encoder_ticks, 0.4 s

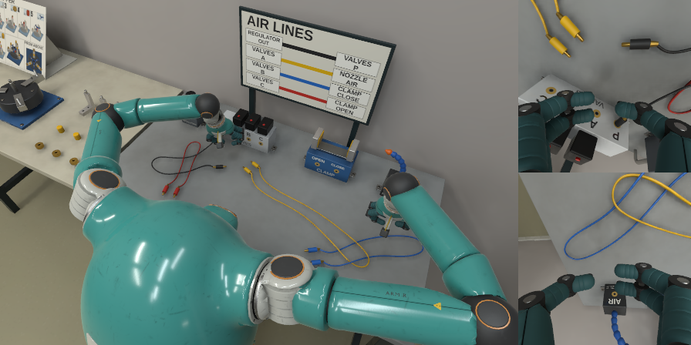R joints 82 107 -67 128 87 -73 -44, 409 -400 131, 31 -12 -94, 4 99 -11, 22, tips 0 -20 129, 12 19 131, -12 19 131. L joints 75 60 -51 113 67 -88 2, 517 179 77, 36 -5 -93, -41 89 -20, 23, tips 0 21 129, 12 -20 130, -12 -19 130. Torso joints 466. Base. Camera -218 -293 943, 58 28 -76, 45 -89 2
2986,3269,1286,3500,3038,1220,1544,22,0,-20,129,12,19,131,-12,19,131,2897,2733,1464,3330,2812,1047,2066,23,0,21,129,12,-20,130,-12,-19,130,466,0,0,2048

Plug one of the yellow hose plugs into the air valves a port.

2986,3269,1286,3500,3038,1220,1545,22,0,-21,129,12,19,131,-12,19,131,2873,2652,1493,3379,2778,993,2453,23,0,21,129,12,-20,131,-12,-20,131,466,0,0,2048
